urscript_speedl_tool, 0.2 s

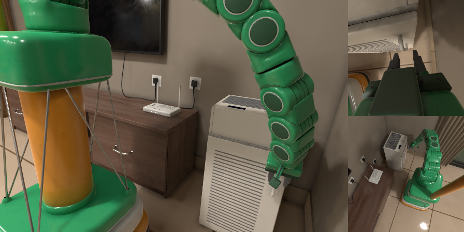R 379 431 592, 22 87 45, 87 2 -48, 38. Camera 855, 1 34 94, 100 -4 0

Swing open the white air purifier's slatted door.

speedl(in_tool([0.022, 0.005, 0.093, 0.01, -0.01, -0.02]), a=5)
rq_move(155)
